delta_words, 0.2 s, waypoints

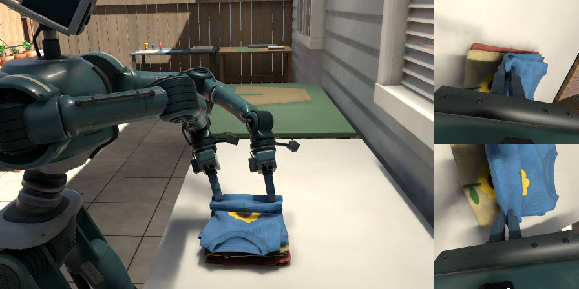R -9 491 1107, 25 87 -43, -8 -42 -90, 7. L 131 493 1091, 12 88 -46, -8 -45 -89, 9. Base. Camera 1387, -1 30 95, 100 3 0

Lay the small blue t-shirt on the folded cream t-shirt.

R left 1 up 1 tipaway 1 open 13 L up 1 tipaway 1 open 11
